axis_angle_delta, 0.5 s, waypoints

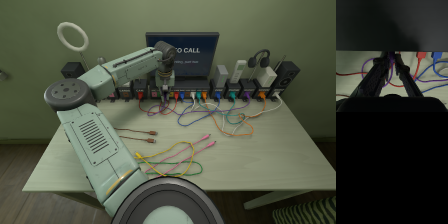R 779 15 52, 4 1 -100, 2 -100 -1, 10. Base. Head 0 50. Camera 232 0 573, 65 0 -76, 0 -100 0

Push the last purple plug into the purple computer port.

position: 0.5 0.0 -0.1; rotation: -0.04 0.96 0.29 0.5; gripper: 0.1
base: 0.0 0.0 0.0
